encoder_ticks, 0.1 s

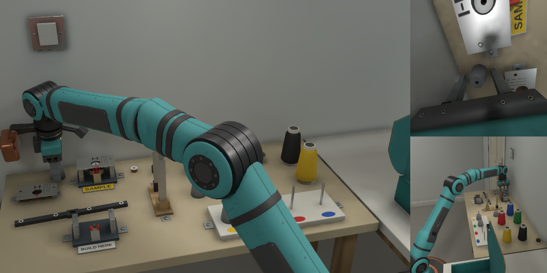R joints -19 37 61 -5 76 -52, 986 303 23, 13 -5 -99, -94 31 -13, 54. Camera -184 581 734, 74 -48 -47, -54 -84 1
1829,2474,2739,1991,2908,1458,54

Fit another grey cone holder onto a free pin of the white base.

1829,2471,2744,1989,2902,1459,33
